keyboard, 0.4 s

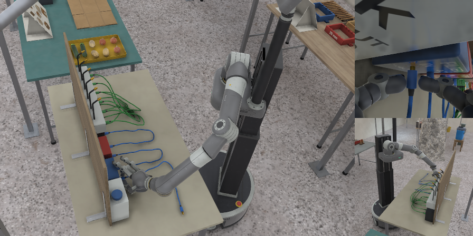R -145 1593 1027, -78 46 43, -20 -83 52, 16, tips 0 -22 157, 30 96 175, 0 16 161, -30 96 175. Base. Camera 2454, 7 73 68, 100 -9 0

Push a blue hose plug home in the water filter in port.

> f2 w3 k1 q4 j2 z3 thumb 0 3 0 index 0 17 -12 middle 0 -1 0 ring 0 18 -12
